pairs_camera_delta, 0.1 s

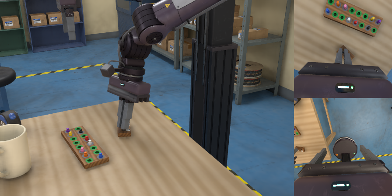R -255 -215 1087, 2 91 40, -35 -37 86, 110. L -63 67 876, -16 96 22, -71 -27 65, 5. Camera 444, -2 -92 -40

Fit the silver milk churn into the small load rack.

R: position x=+0 y=+0 z=+0 rotation rx=-0.1 ry=+0.0 rz=+0.0 | L: position x=+0 y=-6 z=-4 rotation rx=-0.1 ry=+0.0 rz=+0.0 grip=-5
